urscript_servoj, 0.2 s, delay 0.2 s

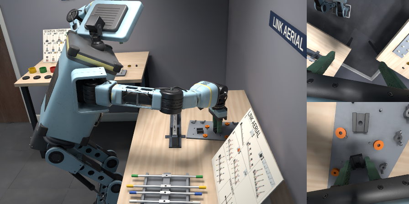R joints 115 34 -98 64 91 -78 31, 638 -291 789, 0 0 -100, 1 100 0, 35. L joints 44 117 25 125 135 -103 43, 290 356 1136, 0 0 -100, 0 100 0, 110. Torso joints 360. Base. Camera 37 -1468 1628, 21 86 -46, 96 -27 -7
servoj([2.0108, 0.5996, -1.7129, 1.1216, 1.5819, -1.3634, 0.5335]) # right
rq_move(173) # right
servoj([0.7711, 2.0451, 0.4340, 2.1818, 2.3645, -1.7925, 0.7538]) # left
rq_move(0) # left
set_torso([0.360])
set_base([0.000, 0.000, 0.0000])

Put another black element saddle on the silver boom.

servoj([2.0265, 0.6115, -1.7074, 1.1491, 1.5830, -1.3810, 0.5591]) # right
rq_move(255) # right
servoj([0.7721, 2.0445, 0.4337, 2.1822, 2.3646, -1.7931, 0.7541]) # left
